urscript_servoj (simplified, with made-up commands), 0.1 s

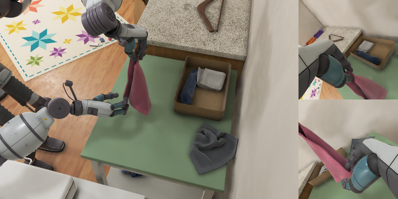R joints 51 53 -38 129 13 -40 121, 691 -103 148, 39 85 -36, 91 -42 0, 31, tips 22 32 153, 30 84 154, 6 84 154. L joints 141 10 -98 87 80 -115 128, 759 -52 351, 3 5 -100, -50 -86 -6, 0, tips 20 -49 152, 30 -69 155, 6 -67 153. Torso joints 407. Camera 1004 -855 1079, -16 63 -76, 97 23 -1
right: servoj([0.8877, 0.9331, -0.6627, 2.2446, 0.2272, -0.6925, 2.1180])
right: rq_move(188)
right: set_thumb([0.022, 0.032, 0.153])
right: set_index([0.030, 0.084, 0.154])
right: set_middle([0.006, 0.084, 0.154])
left: servoj([2.4526, 0.1817, -1.7108, 1.5114, 1.4028, -2.0013, 2.2355])
left: rq_move(255)
left: set_thumb([0.020, -0.049, 0.152])
left: set_index([0.030, -0.069, 0.155])
left: set_middle([0.006, -0.067, 0.153])
set_torso([0.407])

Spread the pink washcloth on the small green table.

right: servoj([0.9207, 0.9321, -0.6925, 2.2277, 0.2707, -0.6603, 2.0830])
right: rq_move(190)
right: set_thumb([0.022, 0.033, 0.153])
right: set_middle([0.006, 0.083, 0.154])
left: set_thumb([0.024, -0.067, 0.145])
left: set_index([0.029, -0.056, 0.150])
left: set_middle([0.006, -0.062, 0.151])
